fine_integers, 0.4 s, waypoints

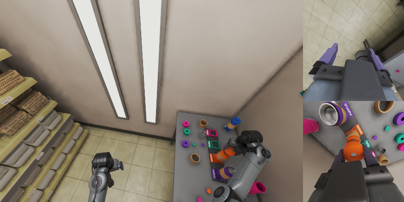R 346 -590 1025, 0 0 -100, 75 66 0, 58. L 432 167 1009, 0 0 -100, 0 -100 0, 94. Base. Head -15 48. Camera 236 -20 1797, 64 -17 -75, -25 -97 0
34559,-58957,102470,12959,28605,-3,5790,43206,16683,100899,-31416,0,1,9400,0,0,0,-2572,8412

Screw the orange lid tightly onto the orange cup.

34567,-58951,101465,12959,28605,-1,5405,43206,16685,100902,-31416,-1,0,9400,3,0,0,-2572,8412
